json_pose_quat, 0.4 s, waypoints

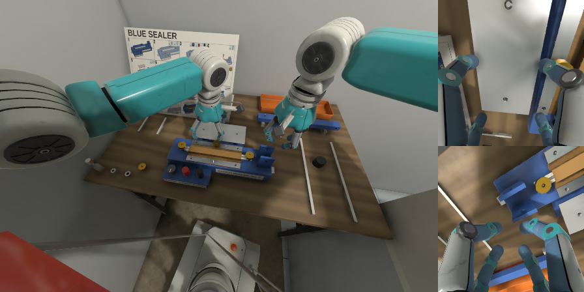R 435 -51 142, 1 -2 -100, 90 43 0, 34, tips 0 -24 123, 24 0 123, 0 23 123, -23 0 123. L 455 170 75, 6 7 -100, -53 -85 -9, 99, tips 0 53 124, 59 0 123, 0 -60 123, -59 0 123. Base. Head 20 55. Camera 149 25 454, 53 20 -82, 34 -94 0
{"right": {"position": [0.435, -0.051, 0.142], "rotation": [0.010, 0.536, 0.844, -0.007], "gripper": 0.034, "thumb": [0.000, -0.024, 0.123], "index": [0.024, 0.000, 0.123], "middle": [0.000, 0.023, 0.123], "ring": [-0.023, 0.000, 0.123]}, "left": {"position": [0.455, 0.170, 0.075], "rotation": [0.042, -0.960, 0.275, -0.022], "gripper": 0.099, "thumb": [0.000, 0.053, 0.124], "index": [0.059, 0.000, 0.123], "middle": [0.000, -0.060, 0.123], "ring": [-0.059, 0.000, 0.123]}, "base": [0.000, 0.000, 0.000], "head": [0.349, 0.960]}

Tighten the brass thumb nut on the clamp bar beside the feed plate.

{"right": {"position": [0.431, -0.050, 0.144], "rotation": [0.009, 0.531, 0.847, -0.002], "thumb": [0.000, -0.022, 0.122], "index": [0.023, 0.000, 0.123], "ring": [-0.024, 0.000, 0.123]}, "left": {"position": [0.450, 0.169, 0.083], "rotation": [0.042, -0.959, 0.278, -0.021], "gripper": 0.083, "thumb": [0.000, 0.047, 0.123], "index": [0.048, 0.000, 0.123], "middle": [0.000, -0.049, 0.123], "ring": [-0.048, 0.000, 0.123]}, "base": [0.000, 0.000, -0.001]}
